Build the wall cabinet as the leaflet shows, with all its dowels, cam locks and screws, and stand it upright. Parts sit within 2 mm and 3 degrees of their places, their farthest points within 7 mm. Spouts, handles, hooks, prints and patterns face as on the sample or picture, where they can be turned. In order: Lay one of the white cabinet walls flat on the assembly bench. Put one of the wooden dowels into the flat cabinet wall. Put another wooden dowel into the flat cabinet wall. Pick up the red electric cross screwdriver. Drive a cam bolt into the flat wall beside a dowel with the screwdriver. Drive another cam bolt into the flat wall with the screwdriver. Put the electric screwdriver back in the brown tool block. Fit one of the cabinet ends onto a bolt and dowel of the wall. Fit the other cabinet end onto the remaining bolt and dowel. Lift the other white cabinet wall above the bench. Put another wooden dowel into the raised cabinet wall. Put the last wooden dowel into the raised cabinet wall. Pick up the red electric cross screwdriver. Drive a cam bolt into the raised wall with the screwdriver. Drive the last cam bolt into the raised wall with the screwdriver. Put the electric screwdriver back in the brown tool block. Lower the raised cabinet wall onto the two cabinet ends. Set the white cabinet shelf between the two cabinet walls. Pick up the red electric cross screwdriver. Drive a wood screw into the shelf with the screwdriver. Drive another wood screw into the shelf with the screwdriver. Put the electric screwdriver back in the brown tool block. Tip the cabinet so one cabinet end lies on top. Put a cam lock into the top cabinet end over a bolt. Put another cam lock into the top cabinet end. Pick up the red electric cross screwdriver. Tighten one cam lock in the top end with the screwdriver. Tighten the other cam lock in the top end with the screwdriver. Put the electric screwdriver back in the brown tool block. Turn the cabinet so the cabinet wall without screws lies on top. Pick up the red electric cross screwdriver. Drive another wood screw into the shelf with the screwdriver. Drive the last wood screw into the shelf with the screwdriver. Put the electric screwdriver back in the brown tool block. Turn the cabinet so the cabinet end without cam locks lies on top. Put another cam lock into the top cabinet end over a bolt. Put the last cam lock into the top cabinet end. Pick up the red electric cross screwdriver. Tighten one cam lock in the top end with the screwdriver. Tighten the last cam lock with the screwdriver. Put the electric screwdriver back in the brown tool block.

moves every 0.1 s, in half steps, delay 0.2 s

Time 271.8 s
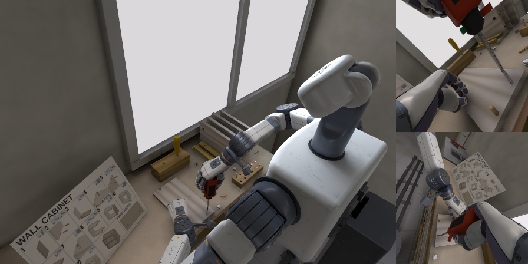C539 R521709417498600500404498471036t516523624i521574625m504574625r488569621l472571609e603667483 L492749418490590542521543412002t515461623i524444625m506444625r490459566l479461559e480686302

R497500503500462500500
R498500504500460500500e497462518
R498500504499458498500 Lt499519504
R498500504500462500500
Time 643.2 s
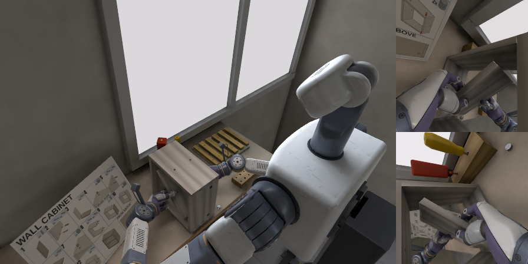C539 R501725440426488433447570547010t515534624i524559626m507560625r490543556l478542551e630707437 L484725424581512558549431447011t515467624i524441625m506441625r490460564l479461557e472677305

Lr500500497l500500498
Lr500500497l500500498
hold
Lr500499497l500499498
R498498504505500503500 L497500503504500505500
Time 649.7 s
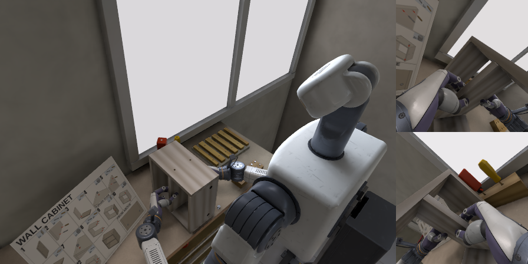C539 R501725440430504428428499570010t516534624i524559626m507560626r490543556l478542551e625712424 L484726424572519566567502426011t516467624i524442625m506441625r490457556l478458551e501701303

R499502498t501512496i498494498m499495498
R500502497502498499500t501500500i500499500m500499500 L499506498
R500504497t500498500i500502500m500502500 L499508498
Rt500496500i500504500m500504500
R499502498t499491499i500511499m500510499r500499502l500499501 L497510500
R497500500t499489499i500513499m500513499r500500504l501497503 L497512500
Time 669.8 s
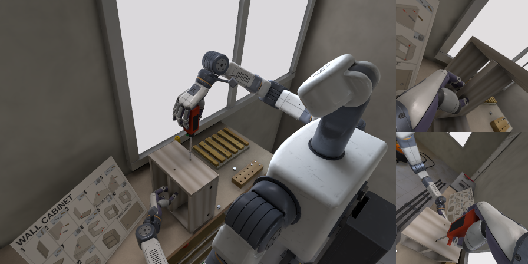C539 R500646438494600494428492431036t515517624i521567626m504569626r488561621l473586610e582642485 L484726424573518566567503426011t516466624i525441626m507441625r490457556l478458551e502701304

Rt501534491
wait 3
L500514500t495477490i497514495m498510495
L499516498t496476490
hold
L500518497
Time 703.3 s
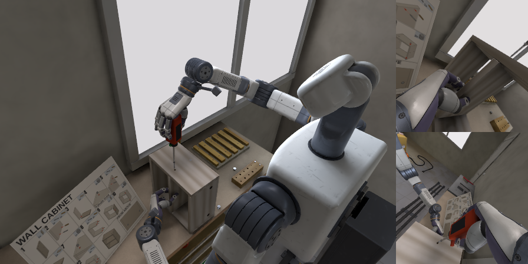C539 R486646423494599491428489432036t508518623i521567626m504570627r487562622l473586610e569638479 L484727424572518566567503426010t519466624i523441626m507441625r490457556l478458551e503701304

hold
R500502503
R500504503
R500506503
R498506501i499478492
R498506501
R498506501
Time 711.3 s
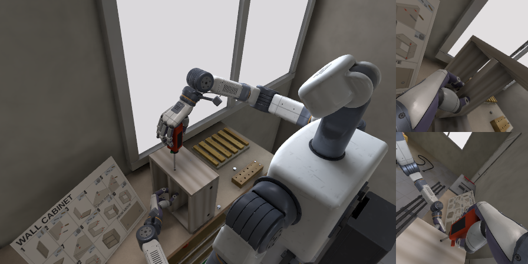C539 R487655424493599491429488431036t507518623i520567626m504571626r487562622l473586610e572644479 L484727424572518567567503426010t520465624i524440626m507440625r490457556l478458551e503701304

R497520505
hold
hold
R497520503
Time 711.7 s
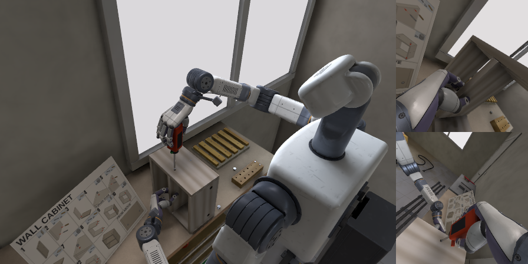C539 R487655424493599491429489431036t507518623i520567626m504571626r487562622l473586610e572645479 L484727424572518567567503426010t520465624i524440626m507440625r490457556l478458551e503701304

Rt506533491i500478491
hold
R498520504
hold
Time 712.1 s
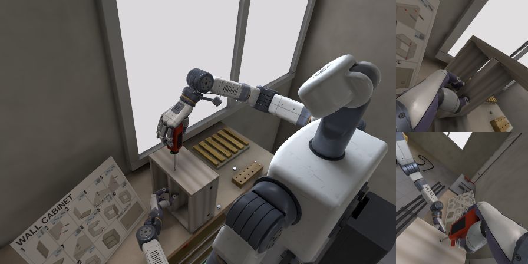C539 R487655424493599491429489431036t507518623i521566626m504571626r487562622l473586610e572645479 L484727424572518567567503426010t520465624i524440626m507440625r490457556l478458551e503701304

R498520504
hold
R495522504
hold
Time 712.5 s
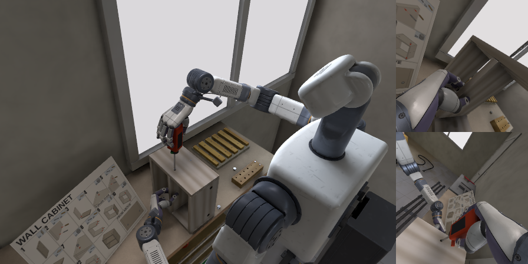C539 R487655424493599491429488431036t507518623i521566625m504571626r487562622l473586610e572645479 L484727424572518567567503426010t520465624i524440626m507440625r490457556l478458551e503701304

hold
Rt507533491
hold
hold
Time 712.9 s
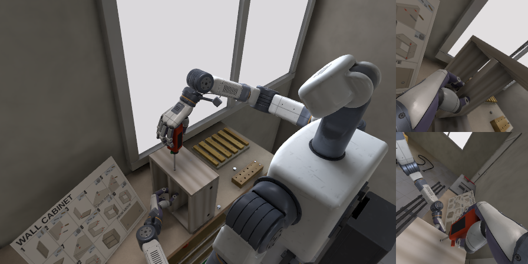C539 R487655424493599491429488431036t507518623i521566625m504571626r487562622l473586610e572645479 L484727424572518567567503426010t520465624i524440626m507440625r490457556l478458551e503701304

R498522504
hold
hold
R495524504t510534491i499480493m500485495r501494498
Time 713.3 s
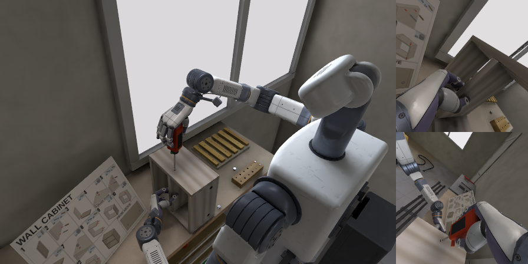C539 R487655424493599491429488431036t507518623i521566625m505571626r487562622l473586610e572645479 L484727424572518567567503426010t520465624i524440626m507440625r490457556l478458551e503701304

hold
hold
hold
hold
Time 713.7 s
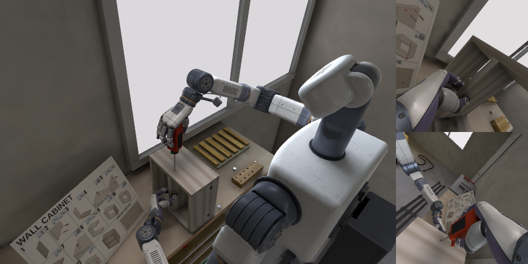C539 R487655424493599491429489431036t507518623i522566626m505571626r487562622l473586610e572645479 L484727424572518567567503426010t520465624i524440626m507440625r490457556l478458551e503701304

hold
hold
R497526503
hold
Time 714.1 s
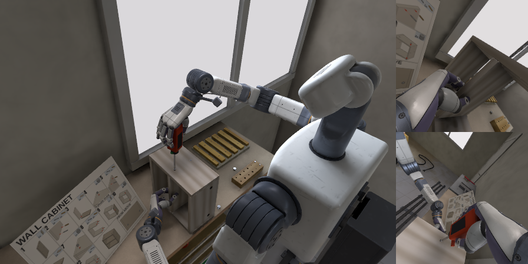C539 R487655424493599491429489430036t508518623i522566626m505571626r487562622l473586610e572645479 L484727424572518567567503426010t520465624i524440626m507440625r490457556l478458551e503701304

hold
hold
R497528505
hold
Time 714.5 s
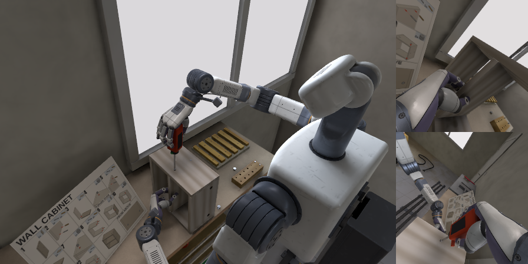C539 R487655424493599492429489431036t508518623i522566626m505571626r487562622l473586610e572645479 L484727424572519567567503426010t520465624i524440626m507440625r490457556l478458551e503701304

hold
hold
R495526504
hold
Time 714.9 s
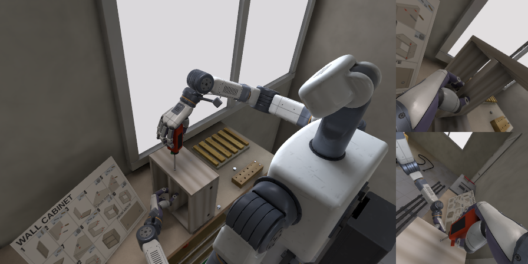C539 R487656424492599491429488431036t508517623i522566626m505571626r487562622l473586610e572645479 L484727424572518567567503426010t520465624i524440626m507440625r490457556l478458551e503701304

hold
R497526503
hold
R495526504
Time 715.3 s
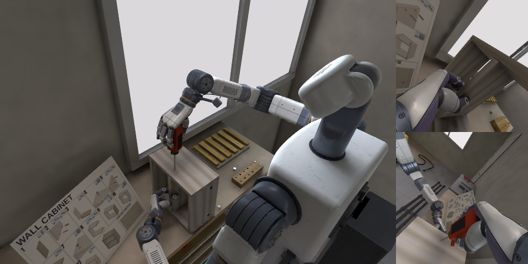C539 R487656424493599491429489431036t508517623i522566626m505571626r487562622l473586610e572645479 L484727424572518567567503426010t520465624i524440626m507440625r490457556l478458551e503701304

R495526504
Li497517493m499512494
hold
hold
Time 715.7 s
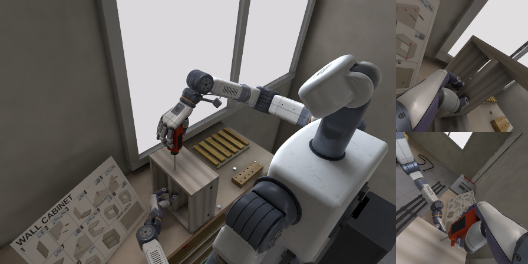C539 R487656424493599491429489431036t508517623i522566626m505571626r487562622l473586610e572645479 L484727424572518567567503426010t520465624i524440626m507440625r490457556l478458551e503701304

hold
hold
R497526503
hold
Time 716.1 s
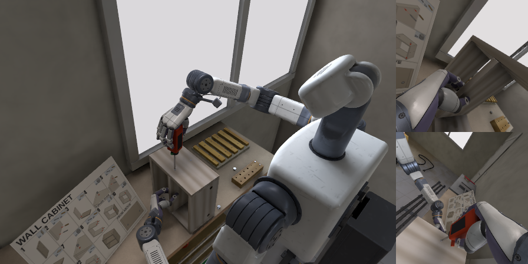C539 R487656424493599491429489431036t508517623i522566626m505571626r487562622l473586610e572645479 L484727424572518567567503426010t520465624i524440626m507440625r490457556l478458551e503701304

hold
R497526505
hold
hold
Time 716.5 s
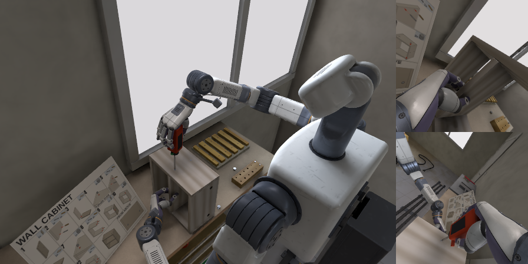C539 R487656424493599491429489431036t508517623i522566626m505571626r487562622l473586610e572645479 L484727424572518567567503426010t520465624i524440626m507440625r490457556l478458551e503701304

hold
hold
hold
hold
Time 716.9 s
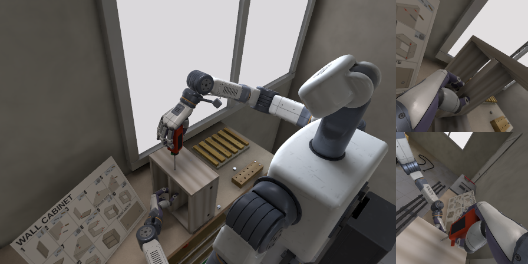C539 R487656424493599491429489431036t508518623i522566626m505571626r487562622l473586610e572646479 L484727424572518567567503426010t520465624i524440626m507440625r490457556l478458551e503701304

hold
hold
hold
hold
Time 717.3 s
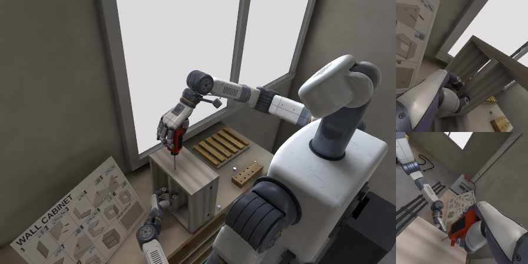C539 R487657424493599491429489431036t508517623i522566626m505571626r487562622l473586610e572646479 L484727424572518567567503426010t520465624i524440626m507440625r490457556l478458551e503701304

R495526504
hold
hold
hold
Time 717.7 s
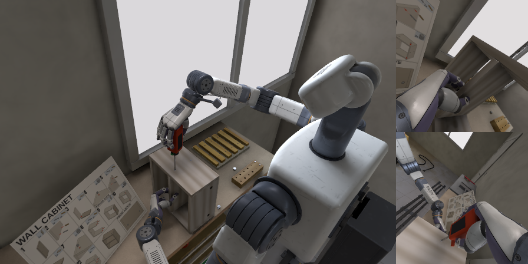C539 R487657424493599491429489430036t508517623i522566626m505571626r487562622l473586610e572646479 L484727424572518567567503426010t520465624i524440626m507440625r490457556l478458551e503701304

hold
hold
hold
hold
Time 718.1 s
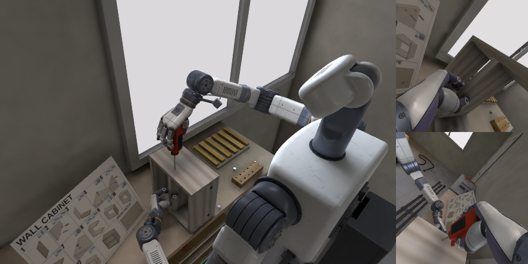C539 R487657424493599491429489430036t508517623i522566626m505571626r487562622l473586610e572646479 L484727424572518567567503426010t520465624i524440626m507440625r490457556l478458551e503701304

hold
hold
hold
hold
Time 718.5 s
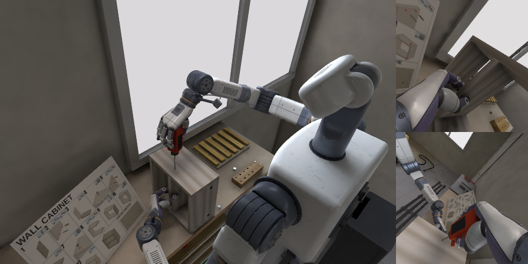C539 R487657424493599491429489430036t508517623i522566626m505571626r487562622l473586610e572646479 L484727423572518567567503426010t520465624i524440626m507440625r490457556l478458551e503701304

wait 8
R497518503499502498500 Lt498476489i496518493m499511495
R496512501
R496506501499502498500
R494502499500502500500
